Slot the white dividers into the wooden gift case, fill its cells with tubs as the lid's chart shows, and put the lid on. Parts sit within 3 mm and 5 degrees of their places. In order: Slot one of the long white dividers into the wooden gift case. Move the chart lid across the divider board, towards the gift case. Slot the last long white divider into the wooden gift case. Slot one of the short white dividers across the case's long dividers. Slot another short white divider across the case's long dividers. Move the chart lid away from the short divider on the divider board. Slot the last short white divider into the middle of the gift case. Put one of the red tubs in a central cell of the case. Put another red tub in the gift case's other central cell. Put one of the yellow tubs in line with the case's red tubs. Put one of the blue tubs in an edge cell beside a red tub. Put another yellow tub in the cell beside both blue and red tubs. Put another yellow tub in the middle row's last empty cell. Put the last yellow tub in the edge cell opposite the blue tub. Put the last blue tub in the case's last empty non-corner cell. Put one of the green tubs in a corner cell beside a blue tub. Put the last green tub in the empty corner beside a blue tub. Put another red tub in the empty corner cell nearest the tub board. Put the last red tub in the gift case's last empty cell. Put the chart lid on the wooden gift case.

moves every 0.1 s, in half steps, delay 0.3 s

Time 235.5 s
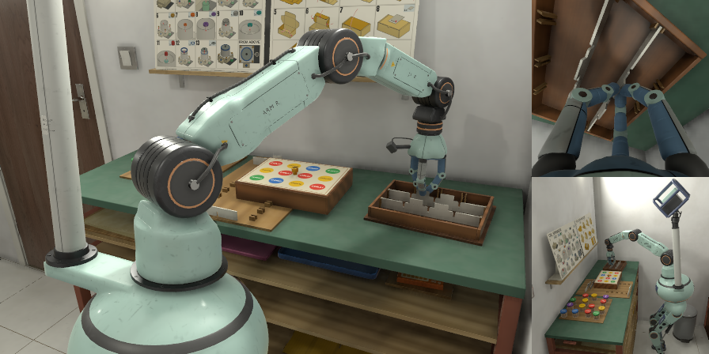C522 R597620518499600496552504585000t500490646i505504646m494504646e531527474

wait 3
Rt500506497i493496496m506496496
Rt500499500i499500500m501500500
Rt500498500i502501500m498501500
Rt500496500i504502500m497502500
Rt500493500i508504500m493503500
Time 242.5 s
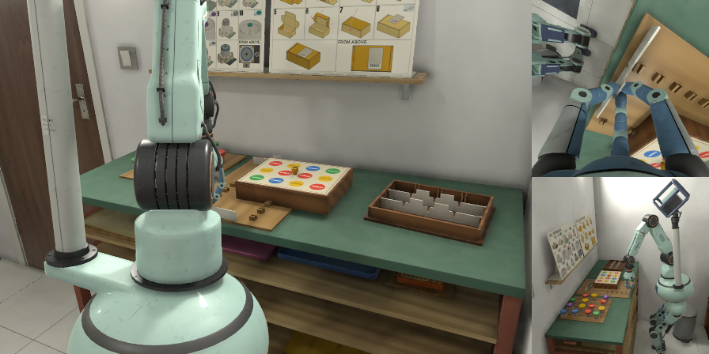C522 R457619516500600500549500587005t500488647i509506647m493505647e465483468

Rt500512494i487491492m512492492
Rt500512494i489491492
Rm512491492
Rt500511494
hold
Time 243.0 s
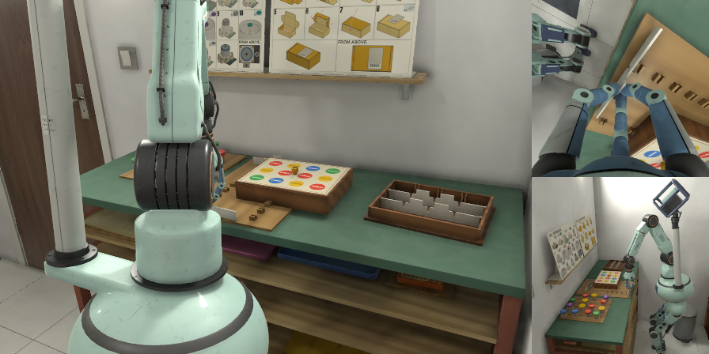C522 R457619516500600500549500587000t500491647i506505646m494505646e465483468

R500496500
R500476500
R500450500
R500422500i490490493m511491492
R506404498
R532412496500508500500
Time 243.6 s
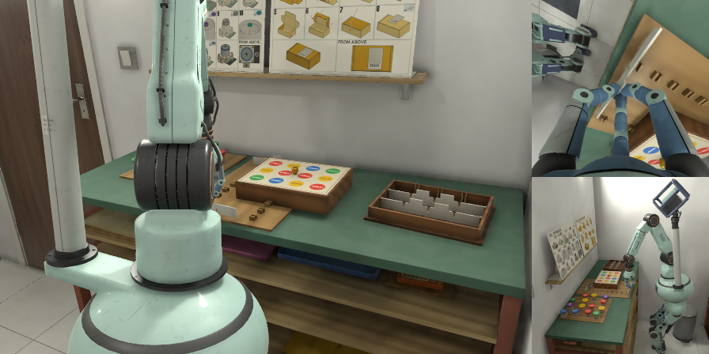C522 R457615516500600500549500587000t500491647i506505646m494505646e465482467

R562434493500516500500
R588460491500524500500
R602482489500530500500
R606494485502534499500
R606496485502534499500
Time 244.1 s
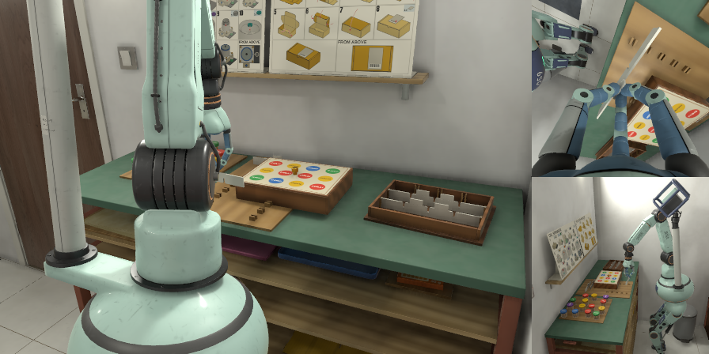C522 R467594515500600501556499583000t500491647i506505646m494504646e468475449

R608494487500532497500
R609494489500532497500
R606496488502532499500
R608498487502534499500i491489493m510491492
R608498487502532499500
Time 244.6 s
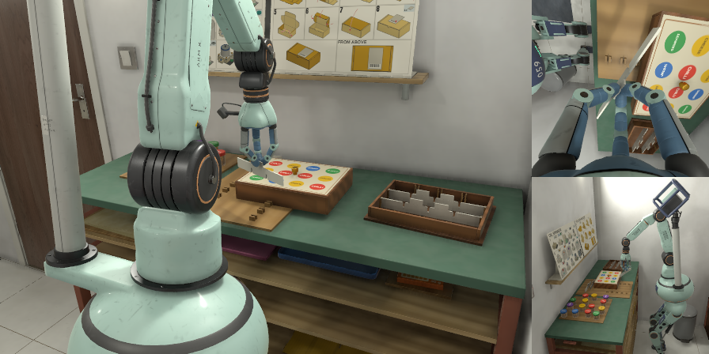C522 R496592511500600502578499562000t500491647i506505646m494504646e472475446

R608498487502532499500
R608498487500532497500i488493492m512492492
R606500488500532500500
R606502488502532499500
R608502487502534499500
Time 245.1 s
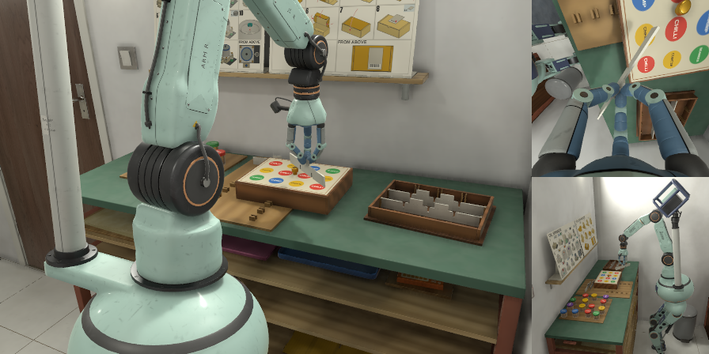C522 R525591508500600504593499536000t500490647i506504646m494504646e480477449

R606502488502532499500
R606504488502532499500
R606506488502532499500
R605506487502532499500
R606506485502532499500
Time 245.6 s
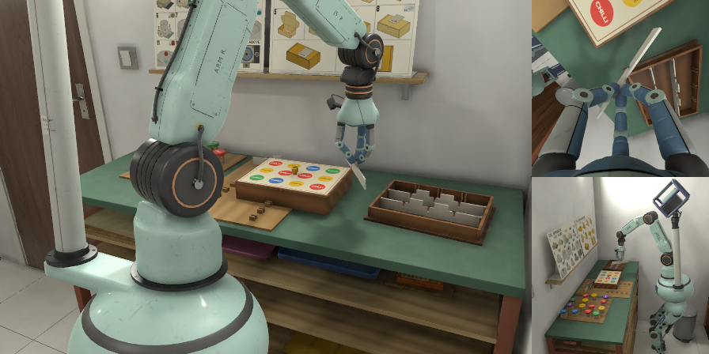C522 R554591505500600505600499506000t500490647i506505646m494504646e493483455

R605506487503532500500
R608508487503532500500
R608508487500532500500
R606508488500532500500
R602512489503530500500
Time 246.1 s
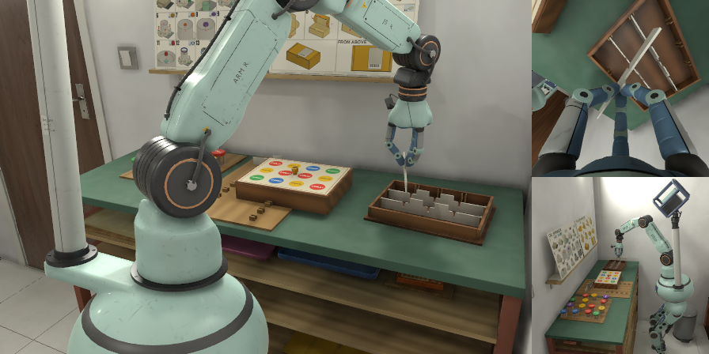C522 R583593501501600506597501476000t500490647i506505646m494504646e511493458

R584526489503524500500
R564542492502516499500
R536554498500508497500
R514556499
R504544499
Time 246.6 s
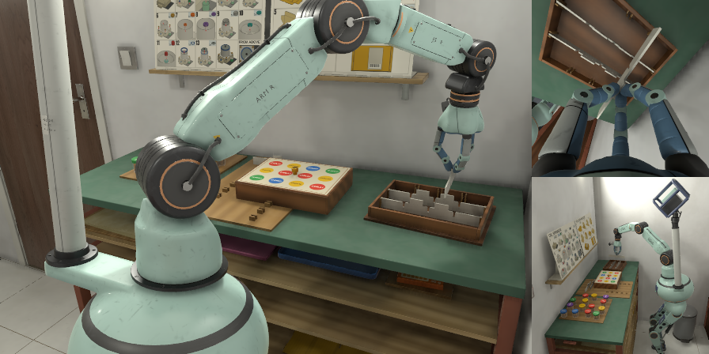C522 R610599498501600507587503450000t500490647i506505646m494504646e532515459

R500530500
R500514500
hold
R500500500
hold
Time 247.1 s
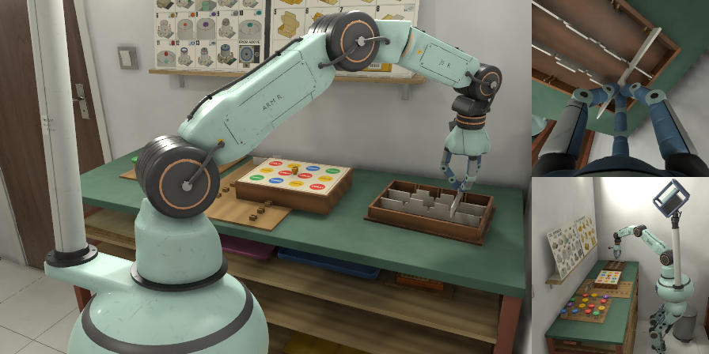C522 R612609498502600507586502449000t500490647i506505646m494504646e535519460

hold
R500502500501502502500
R500508503503502500500
R500510503503500500500
R501510502503500500500
R500510500
R499510498
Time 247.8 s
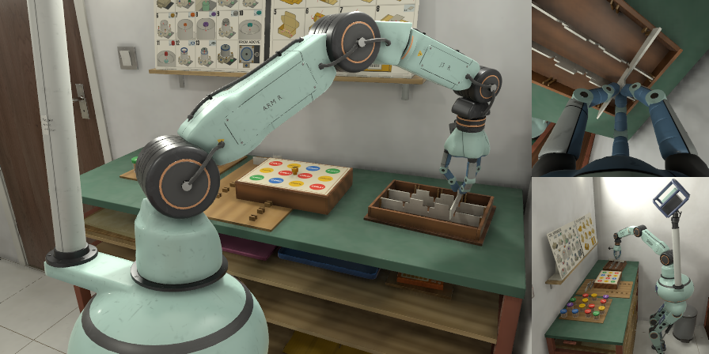C522 R612610498502600508586503449000t500490647i506505646m494504646e535520460

R498506497498500501500
R499504498497500502500
R500504500495500504500
R501506502494500505500
R502506503494500505500
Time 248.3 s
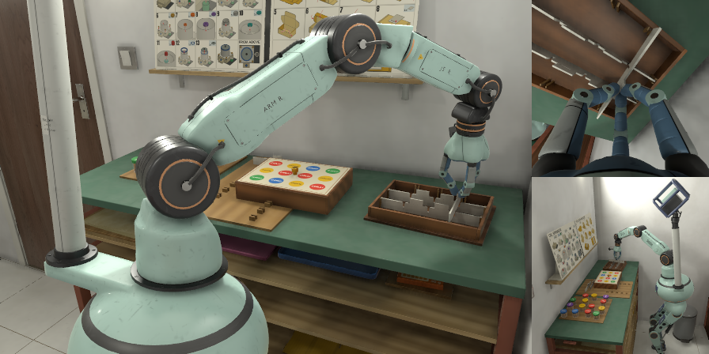C522 R612612498501600509586503449000t500490647i506505646m494504646e536520460

R502510503495500504500
R502510503497500502500
R501510502
R501510502
R501510502
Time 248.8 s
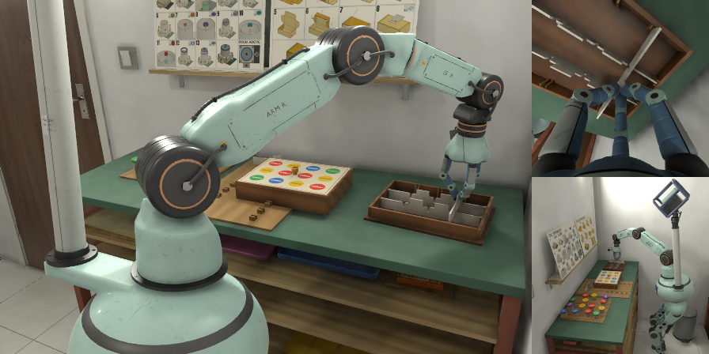C522 R612614498497600504586504449000t500490647i506505646m494504646e538525461

R500510500
R500510500
R500512500
R500512500
R500510500
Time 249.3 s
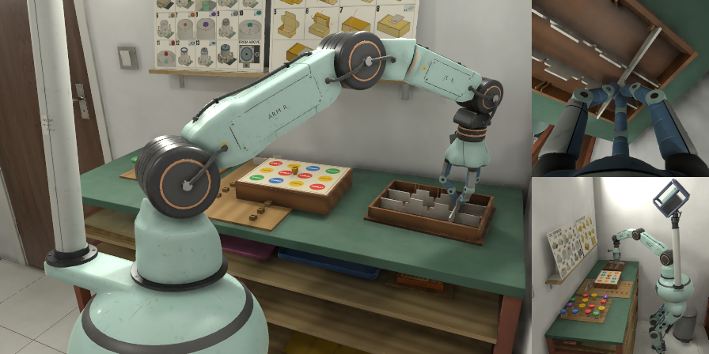C522 R613617498497600503586504448000t500490647i506505646m494504646e539528462

R500508500
R500508500
hold
hold
R500500500
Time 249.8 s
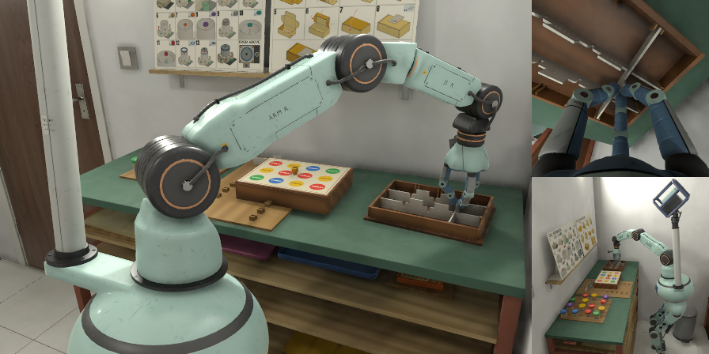C522 R613620498497600503586504448000t500491647i506505646m494504646e539529462

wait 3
Rt500508497i492494495m509494495
Rt500502499i498498499m503498499
Rt500499500i501501500m499501500
Rt500497500i503502500m497502500
Rt500495499i504502499m494503499
Rt500493499i506503500m493503500
Rt500495500i506502501m493503501
hold
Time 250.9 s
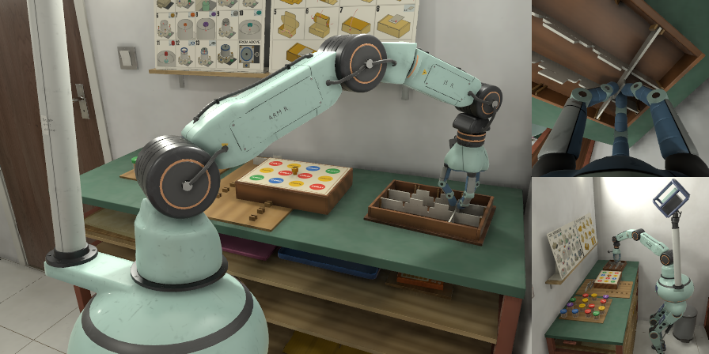C522 R613620498497600503586504448006t500487647i508506646m492506646e539529462

hold
Rm499500500
Ri501500500
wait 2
R500476500
R497450502
R482432516499494498500
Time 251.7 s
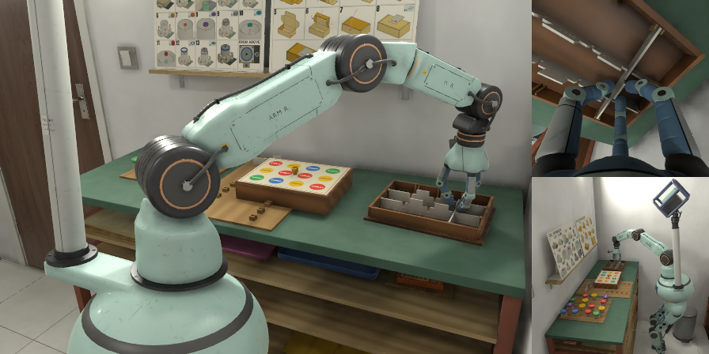C522 R613620498497600503586504448019t500482647i514508647m485509647e539529462

R461428534499486498500
R441450554503476498500
R426476568505468496500
R418490574503466498500
R418492574503464498500
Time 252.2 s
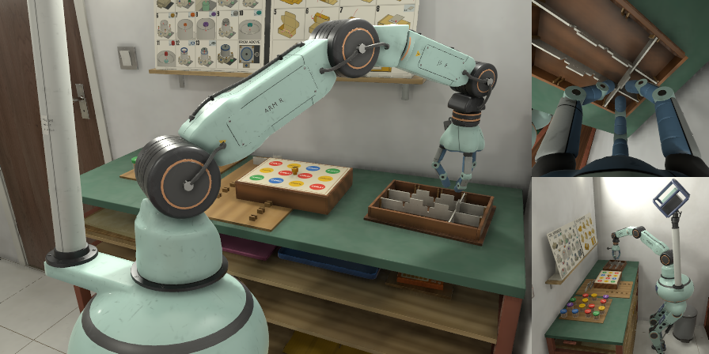C522 R609607502498600503588503453019t500482647i515508647m485509647e534521463

R419494573505464496500
R418494571504464495500
R417494572504464495500
R418494574504466495500
R419496573502466496500
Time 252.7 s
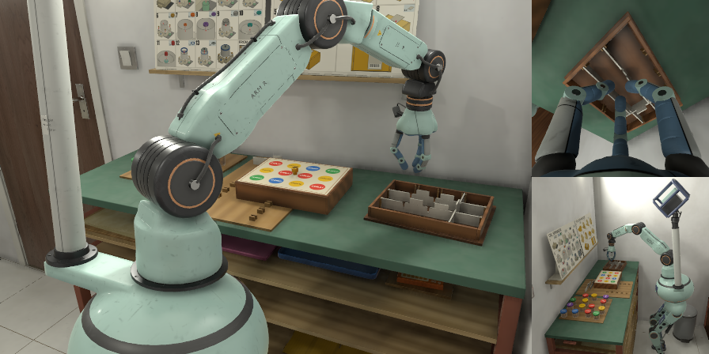C522 R585602523501600507599500486019t500482647i515508647m485509647e518507471

R419496573502464496500
R419498575504464495500
R418500574504464495500
R418502574504464495500
R419502573502466493500
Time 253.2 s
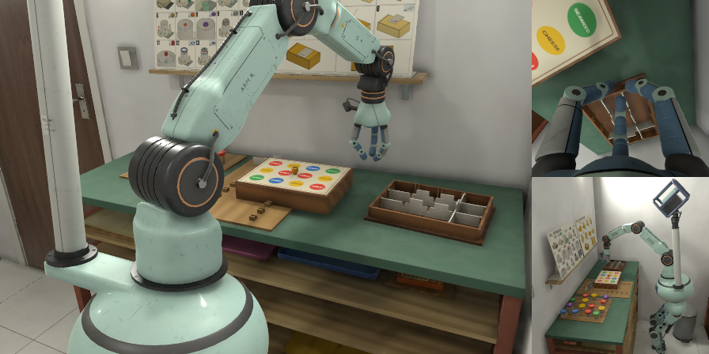C522 R565601541503600509599496516019t500482647i515508647m485509647e509504477

R418504574502464493500
R418504574502464493500
R419506573502466493500
R418508574502464493500
R419508573502464493500
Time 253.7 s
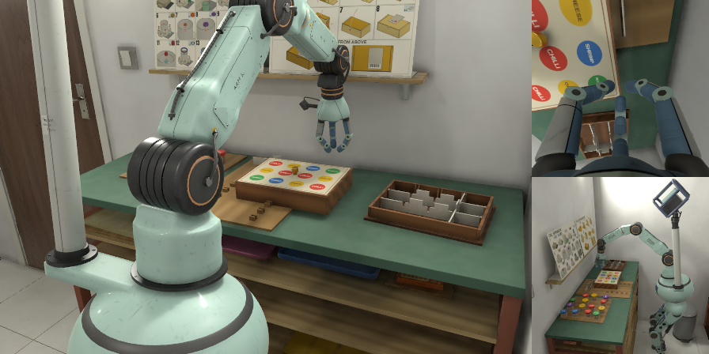C522 R542602561506599513587489548019t500482647i515508647m485509647e498505484

R419508573501466492500
R421506571501466492500
R423508570501466492500
R431510561501470494500
R447512549501476494500
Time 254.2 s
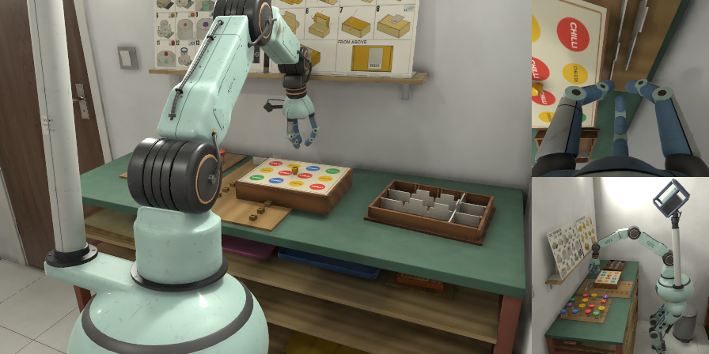C522 R520603581508598516566483573019t500482647i515508647m485509647e489511494

R469514528
R487516512502496499500
R496512505
hold
R502500499
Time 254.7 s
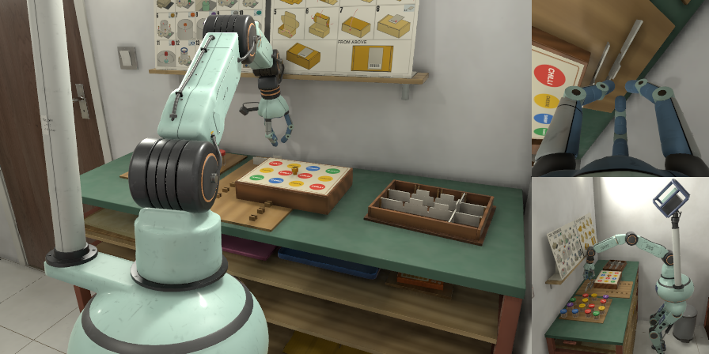C522 R504606596510598518546480587019t500482647i515508647m485509647e482520502

hold
hold
hold
R502520499
R504538499
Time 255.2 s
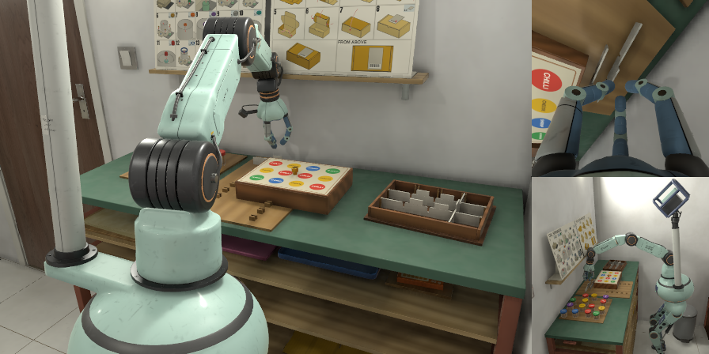C522 R504608596510598519545479587019t500482647i515508647m485509647e481521503

R504544499
R502542499
R500532500
R500520500
R500510500
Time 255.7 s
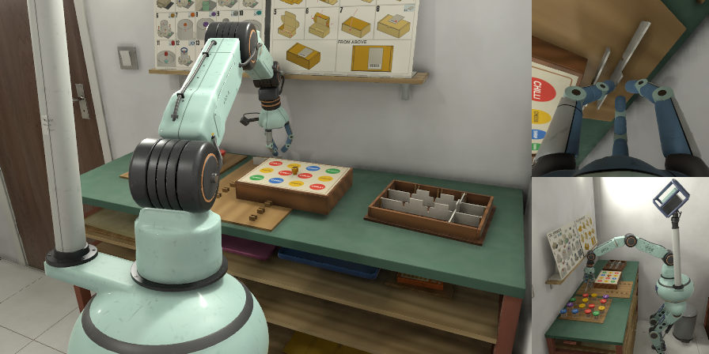C522 R504616596510598518545479587019t500482647i515508647m485509647e482524504

R500504500
hold
Rt500506500i496498500m504497500
hold
Rt500506500i496498500m505497500
Rt500506500i495497500m505497500
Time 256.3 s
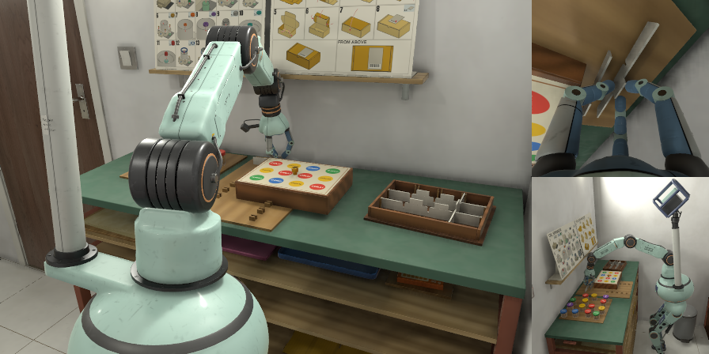C522 R504619596510598519545479587019t500482647i515508647m485509647e482525505

Rt500506500m505497500
Rt500501500i495497500m505497500
Rt500500499i495496499m500500499
Rt500504498i498498498m503498498
Rt500510496i495496496m507495496
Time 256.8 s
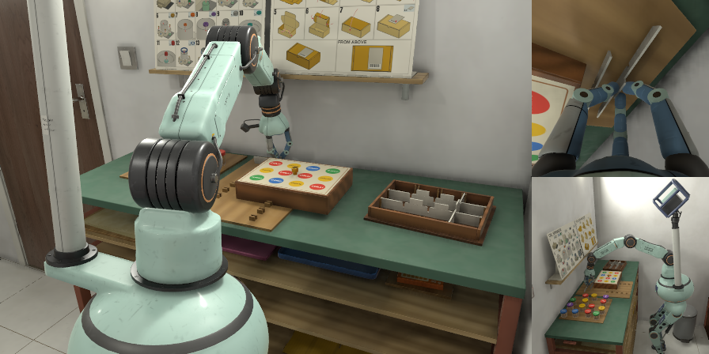C522 R504619596510598519545479587005t500490648i509506647m491506648e482525505

Rt500514494i491494494m512492493
Rt500515493i487491492m514490491
hold
Rt500513493m512489491
Rm511489492
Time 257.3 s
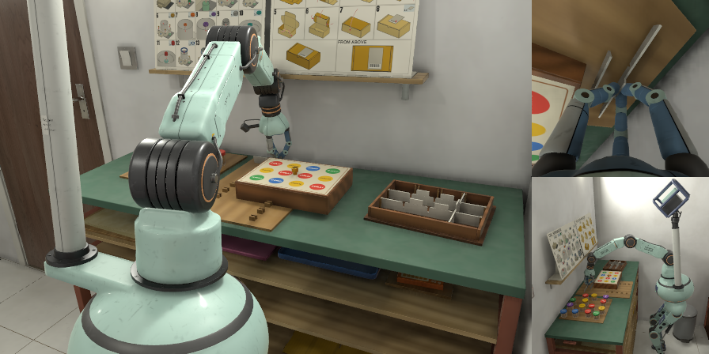C522 R504619596510598519545479587001t500491647i507505646m494505647e482525505

hold
hold
R499476498
R496448495
R496420491i489490492
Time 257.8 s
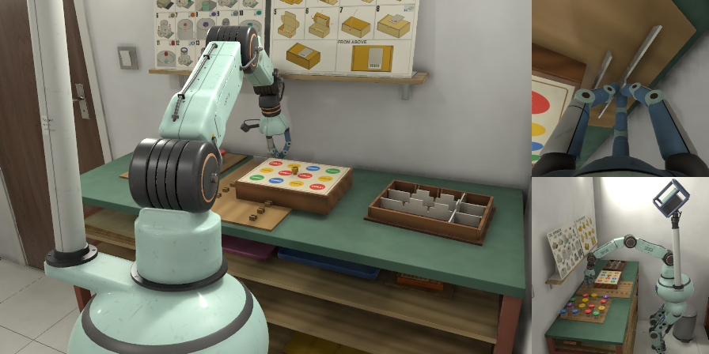C522 R504619596510598519545479587000t500491647i506505646m494505646e482525505

R495406484
R497412462497492500500
R498432437494484499500
R500460413490476497500
R503482400490468497500m510488492
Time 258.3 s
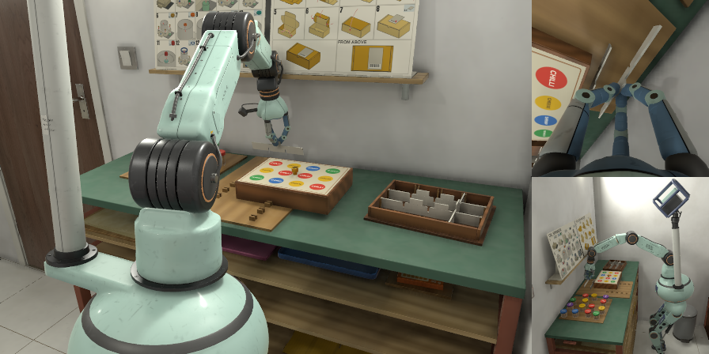C522 R503604594510598519545479587000t500491647i506505646m494505646e481516500

R508492397490464497500
R511494394489464498500
R522494399489464498500i488492491m513491491
R538496404489464498500
R555498414489464498500
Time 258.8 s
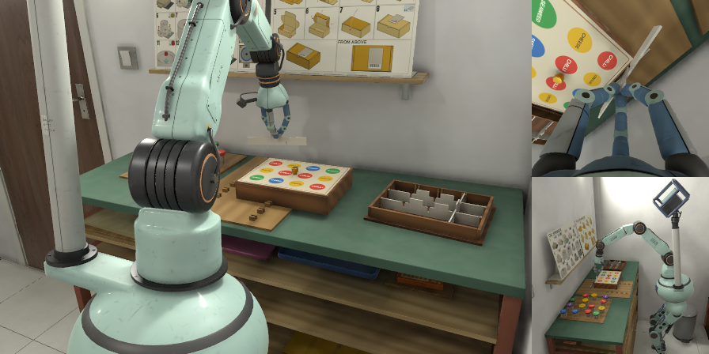C522 R504593571508598515522483596000t500491647i506505646m494505646e480497484

R570500423489466498500
R582502439490466500500
R590504450490464500500
R595504457490464500500
R597504460490464500500
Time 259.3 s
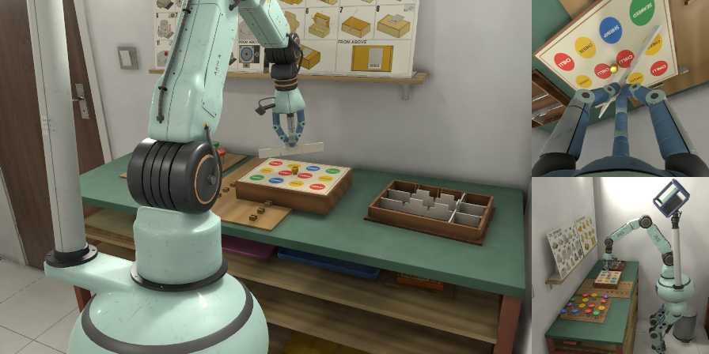C522 R516592546506599509489492599000t500491647i506505646m494505646e483487470

R598504461491464502500
R597504463493464500500
R598502461493464500500
R598502461491464502500
R597504463491464502500
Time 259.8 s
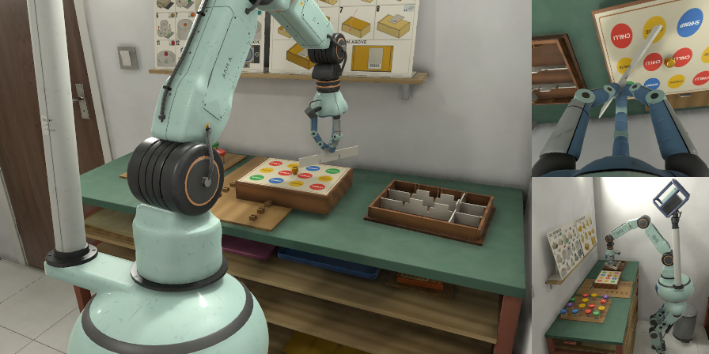C522 R544593533503600502454500589000t500491647i506505646m494505646e497492470

R597506463493464500500
R596506461494464502500
R592510463492466503500
R576526471494474502500
R554544479498484501500
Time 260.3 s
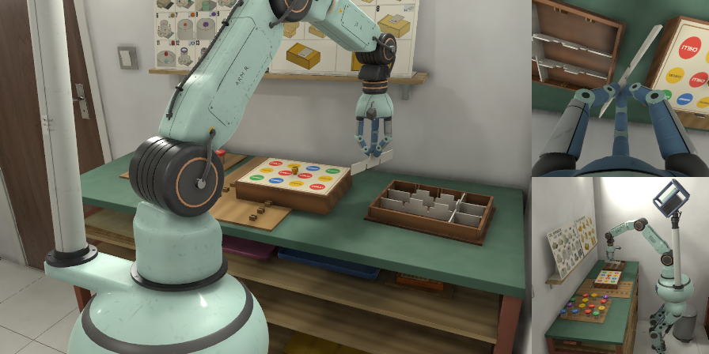C522 R568594524502600496429504570000t500491647i506505646m494505646e508499470

R530554487500492500500
R511556494
R503542500
R500526500
R498512501
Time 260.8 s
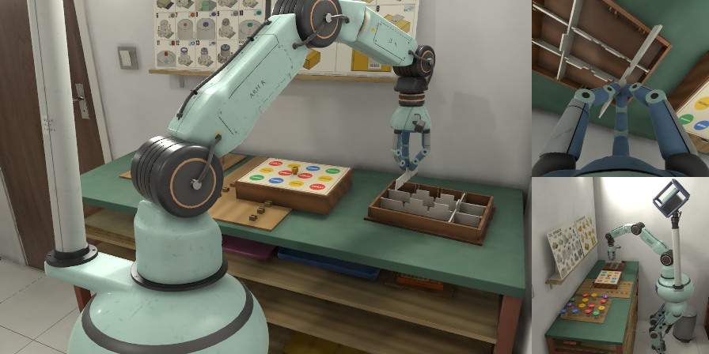C522 R586603516500600492416504554000t500491647i506505646m494505646e521510471

R498506501
hold
R500500500
hold
hold
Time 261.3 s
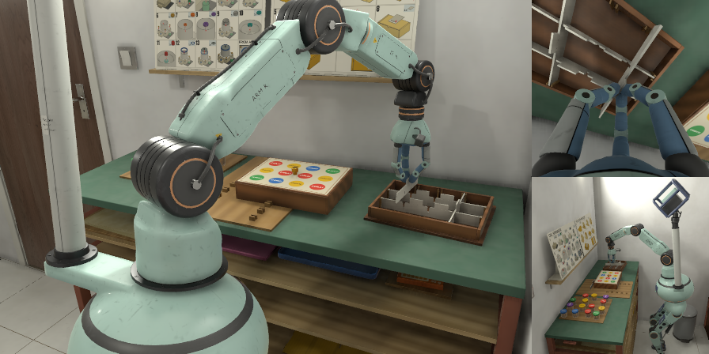C522 R586610516501600492416505554000t500491647i506505646m494505646e522513473

R500502500
R502506499502500499500
R502510499
R502510499502498499500i488491492m512489491
R501510502
R501506502502500499500
R501504502503500498500
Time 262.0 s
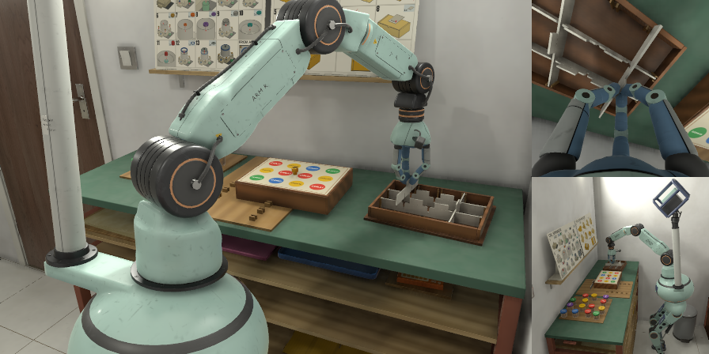C522 R586611516501600493416505554000t500491647i506505646m494505646e522513472

R500504500505500496500
R499506498505500496500
R499506498505500496500
R499508498505500496500
R498510497505500496500
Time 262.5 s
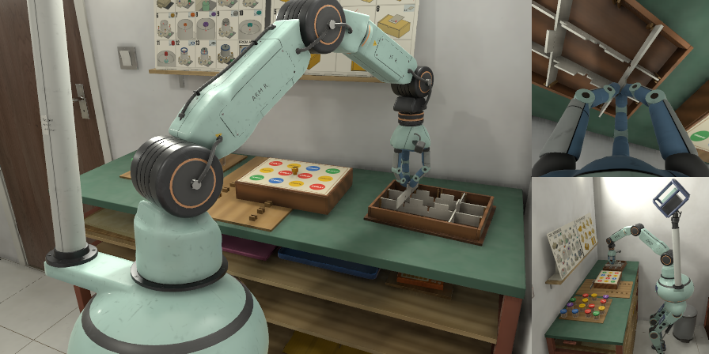C522 R587613516503600496416505554000t500491647i506505646m494505646e522512472

R498510497
R499510498
R500510500
R500510500
R500510500
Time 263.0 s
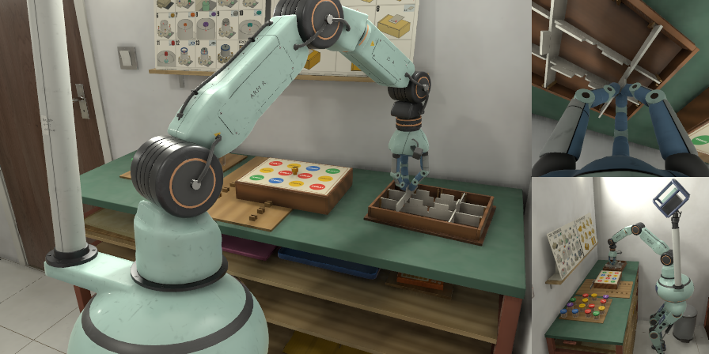C522 R586615516506600500416505554000t500491647i506505646m494505646e521510471

R500512500
R500512500
R500512500
R500510500
R500508500
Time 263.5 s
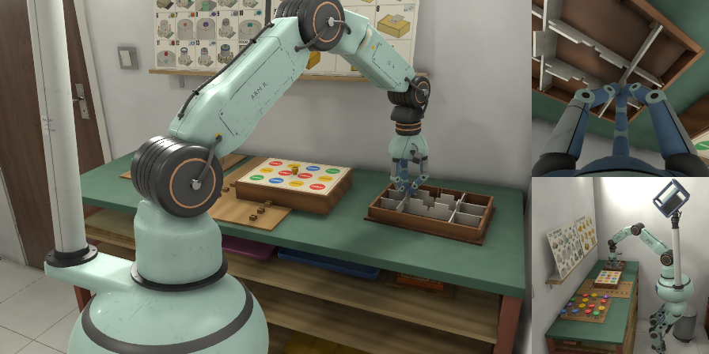C522 R586618516506600500416505554000t500491647i506505646m494505646e522511472

hold
R500500500
hold
hold
hold
hold
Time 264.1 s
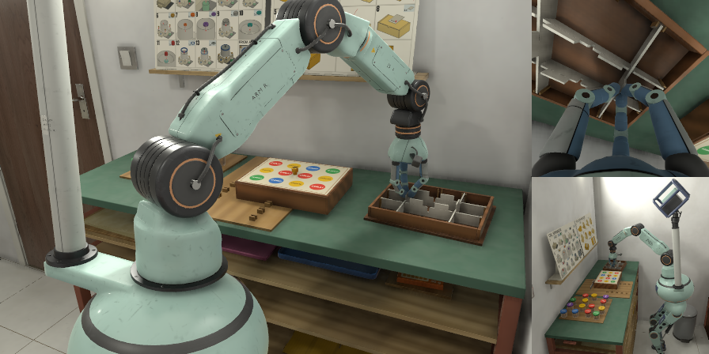C522 R586620516506600499416505554000t500491647i506505646m494505646e522512472

hold
Rt500512494i489492493
Rt500506497i495496497m506495496
Rt500499500i501500500m499500500
Rt500498500i502501500m498501500
Rt500496500i504502500m496502500
Rt500492499i507503500m492504500
Rt500492499i507503500m492503500
Rt500495499
Rt500499499
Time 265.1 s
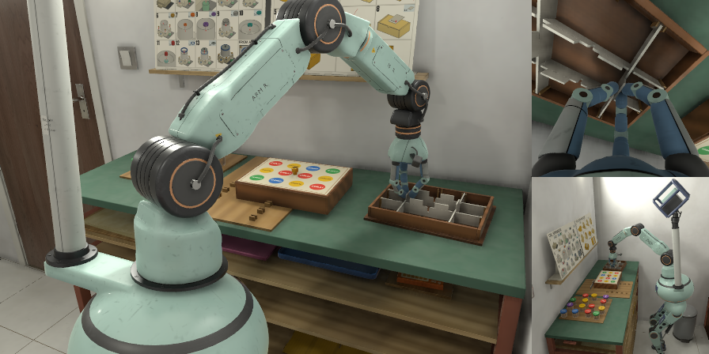C522 R586620516506600499416505554009t500486647i510507646m491507646e522512472

Rt500501500m499500500
hold
Ri500499500
hold
Rt500499500i502500500m499500500
R500484500t500492500i507504500m493504500
R500460500
R497434502
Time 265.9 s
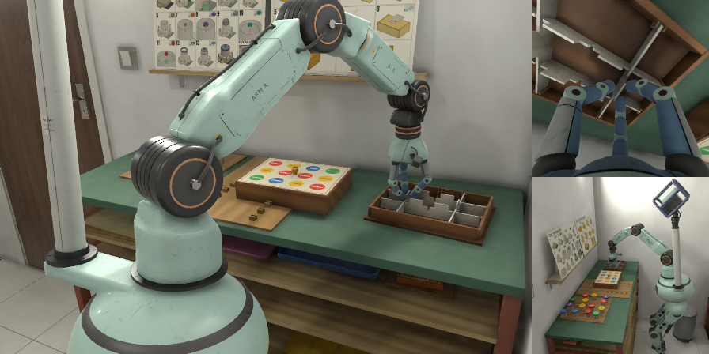C522 R586620516506600499416505554019t500482647i515509646m485509646e522512472

R488412504
R464418515
R433442527500500497500
R410468537
R403480540
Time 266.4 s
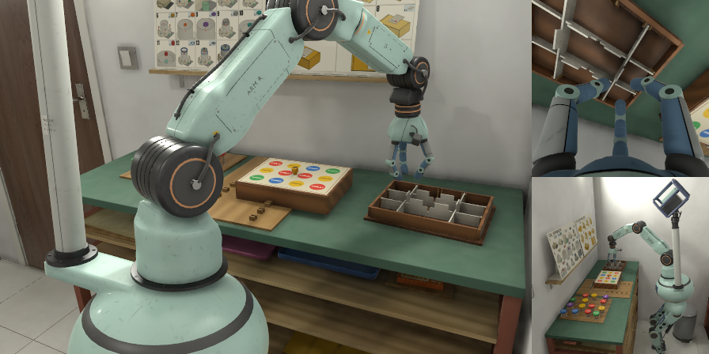C522 R584604517506600500416506554035t500474647i522512646m478513646e518506470

R403488540499500498500
R404492542
R401496541
R401502541499500498500
R401504541
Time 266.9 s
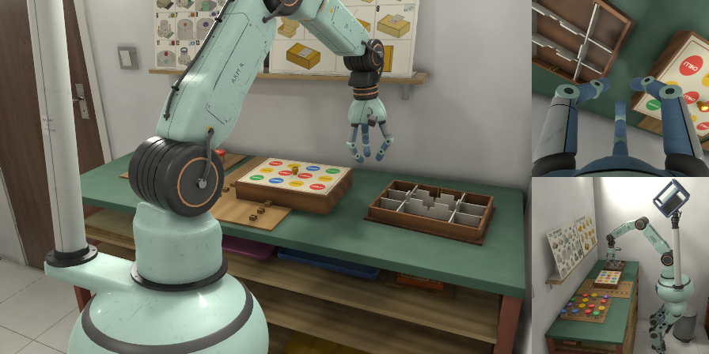C522 R560597527509600500416508554035t500474647i522513646m478513646e503495469

R401508541500498497500
R404510542
R407514539
R418516534500500500500
R433520527
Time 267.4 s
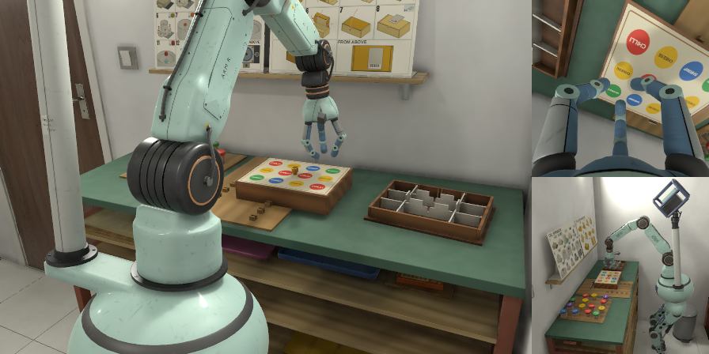C522 R533598538512599500416510553035t500474647i522513646m478513646e491491472

R456522518500500500500
R482522509
R495516504
hold
R500502500
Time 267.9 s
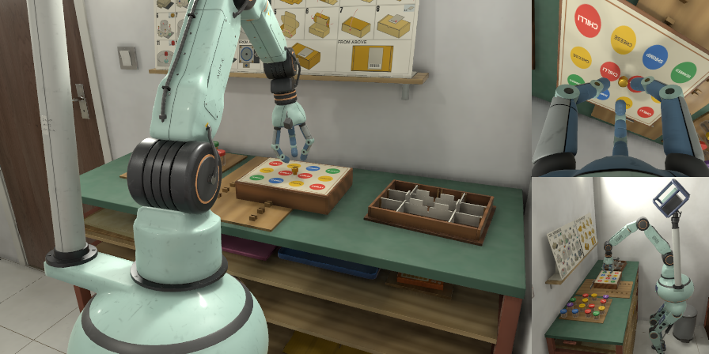C522 R515603545512599499416511553035t500474647i522513646m478513646e484492477

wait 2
R500502500
R504512502
R506524505
R505530504
R502528503
